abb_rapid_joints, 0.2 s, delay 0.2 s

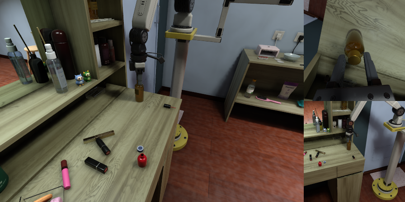R joints 11 48 104 0 27 46, 542 -87 108, 0 0 -100, 85 53 0, 33. Camera 1127 173 425, -79 -26 -56, -34 94 3
MoveAbsJ [11.4,48.4,104.1,-0.1,27.2,46.5], vmax, fine, tool0;
g_MoveTo 32.8;

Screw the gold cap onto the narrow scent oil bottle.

MoveAbsJ [11.5,48.4,104.1,0.3,27.3,3.9], vmax, fine, tool0;
